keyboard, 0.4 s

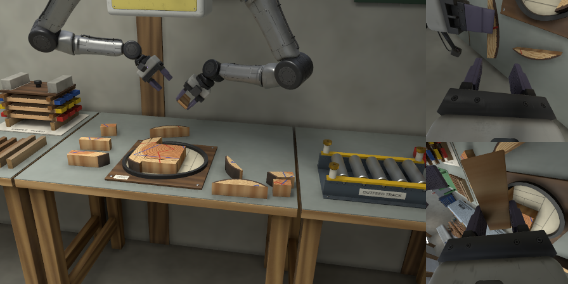R -104 460 1442, -68 73 8, 73 69 -4, 44. L -193 404 1511, 70 71 -10, -70 71 11, 54. Base. Camera 1454, 1 40 92, 100 -2 0

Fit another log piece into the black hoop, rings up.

R> a17 r1 w10 k1 e3 j2 x8
